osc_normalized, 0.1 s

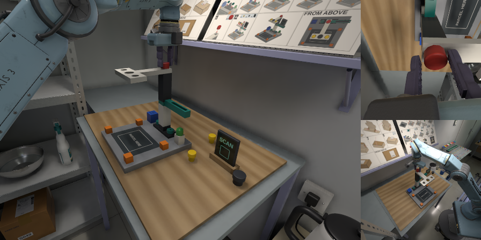R 650 -174 296, 0 0 -100, -90 43 0, 36. Camera 43 -358 392, 87 19 -44, 24 -97 5

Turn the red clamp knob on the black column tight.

[0.002, 0.022, -0.001, 0.001, 0.000, 0.340, 0.01]
